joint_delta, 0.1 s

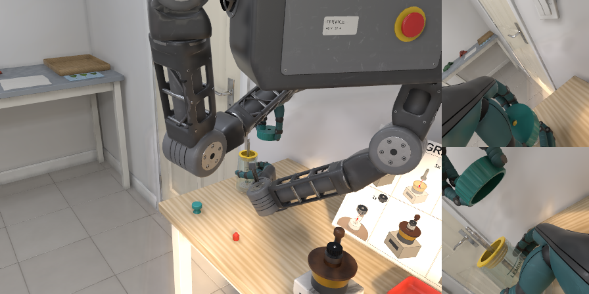R joints -3 -6 -44 56 77 61 21, 447 7 69, 89 39 -24, 40 -92 1, 59, tips 15 10 124, 21 83 125, 4 84 125, -13 85 122. L joints 9 -1 -52 103 -28 -95 65, 416 -41 207, 0 -1 -100, -95 -31 0, 62, tips 15 -6 124, 24 -83 125, 6 -83 125, -10 -42 56. Torso joints 618. Base. Camera -594 312 635, 89 -19 -41, -20 -98 1

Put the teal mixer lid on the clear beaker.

R500500500499500500501485t501519498i500489499m500495499r500497500 L530499525485498438572485t501485500i499507499m500507499r500501501 B500500500
